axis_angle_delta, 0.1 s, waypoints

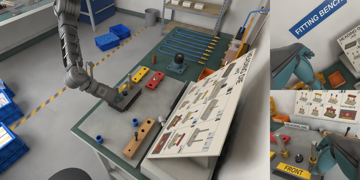R 210 -448 70, 0 50 -87, 100 -1 -1, 23, tips 15 20 124, 15 73 125, 6 43 74, -10 40 65. L 456 -57 496, 0 0 -100, -100 0 0, 96, tips 15 12 123, 21 -106 124, 4 -106 125, -13 -107 122. Camera 571 -803 658, -39 55 -74, 83 56 -3

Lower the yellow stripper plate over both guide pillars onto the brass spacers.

right position: 0.0 -0.1 7.0; rotation: 0.41 -0.90 -0.10 0.5; gripper: 2.4; thumb: 0.0 0.0 0.0; index: 0.0 0.0 0.0; middle: 0.0 0.1 0.0; ring: 0.0 0.0 0.0
left position: 0.0 0.0 0.0
